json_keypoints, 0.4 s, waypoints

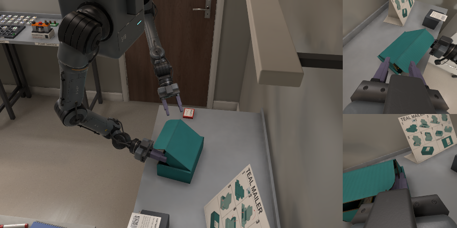R 248 -104 111, 99 -3 -16, -4 -100 -7, 2. L 221 106 207, 50 -58 -64, -82 -56 -14, 54. Base. Camera 589 -1004 1169, -25 72 -64, 94 33 0
{"right": {"points": [129.5, -100.6, 130.4, 248.2, -92.9, 111.5, 247.4, -114.7, 110.1]}, "left": {"points": [161.1, 175.9, 283.4, 191.0, 85.3, 201.8, 251.6, 126.4, 211.8]}, "base": [0.0, 0.0, 0.000]}

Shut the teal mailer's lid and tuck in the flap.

{"right": {"points": [129.7, -101.5, 130.1, 248.5, -94.5, 111.6, 247.7, -114.9, 110.3]}, "left": {"points": [225.1, 100.3, 295.1, 198.3, 27.8, 196.1, 271.7, 35.2, 198.3]}, "base": [-0.1, 0.0, 0.000]}
